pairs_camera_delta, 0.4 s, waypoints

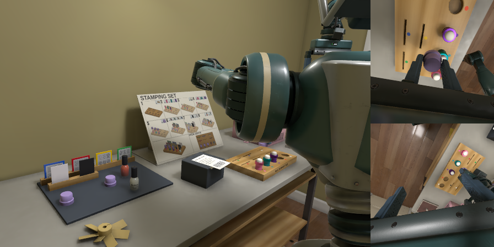R 462 -150 844, -5 97 24, -99 -7 8, 110. L 314 65 1015, -5 97 24, 70 20 -68, 35. Base. Camera 414, 5 -97 -24

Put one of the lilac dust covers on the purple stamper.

R: position x=+0 y=+0 z=+0 | L: position x=+51 y=+21 z=+16 rotation rx=+0.3 ry=+0.0 rz=-0.1 grip=-3 | base forward=+0 left=+0 turn_left=+0.0
